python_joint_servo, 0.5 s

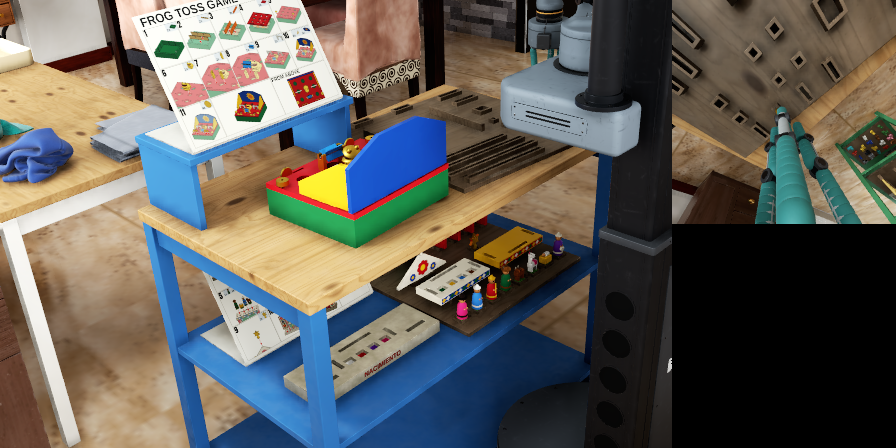R joints 63 -23 57 96 -8 31 -132, 437 -395 71, 0 0 -100, 99 -10 0, 28. Torso joints 854. Base. Camera -753 1335 816, 68 -57 -46, -67 -74 -8
arm.servo_j([1.091, -0.394, 0.995, 1.675, -0.144, 0.545, -2.302])
arm.gripper.move(0.028)
torso.move(0.854)
base.move(0.000, 0.000, 0.000)

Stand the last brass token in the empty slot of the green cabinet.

arm.servo_j([1.086, -0.389, 1.073, 1.650, -0.128, 0.483, -2.285])
